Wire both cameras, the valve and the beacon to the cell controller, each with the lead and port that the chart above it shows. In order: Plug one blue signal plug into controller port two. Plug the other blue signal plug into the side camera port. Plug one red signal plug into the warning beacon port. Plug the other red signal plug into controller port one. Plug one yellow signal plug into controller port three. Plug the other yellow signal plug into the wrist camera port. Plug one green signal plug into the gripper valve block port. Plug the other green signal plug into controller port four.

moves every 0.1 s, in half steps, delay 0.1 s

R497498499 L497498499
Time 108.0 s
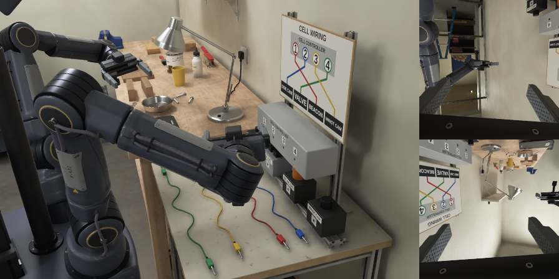C527 R511601456502510600400510501110e440562410 L437602561555521419583490554110e358564550

B500503495
B501510482
B502519465
B503527450
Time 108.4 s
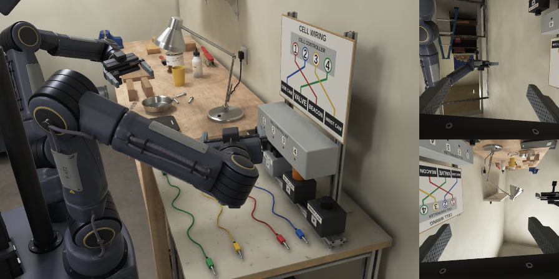C527 R509601453505510599401509504110e438562410 L439602561552521417585490552110e359564552

B503534439
B504536435
B504537433
R500500500 L500500500 B504533439
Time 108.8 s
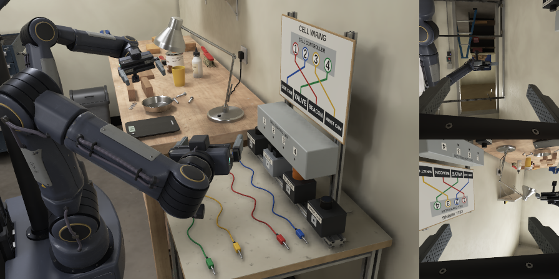C527 R497601445523510597403510522110e421562414 L448602564537521409593490535110e367564568

B503528448
B502521462
B501511480
hold
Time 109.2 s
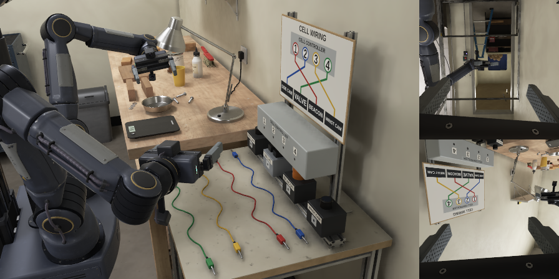C527 R488601441536510593407510535110e406562421 L455602565524521405597490522110e377564581

hold
hold
hold
R499500503497500499495 L499502503502500499495
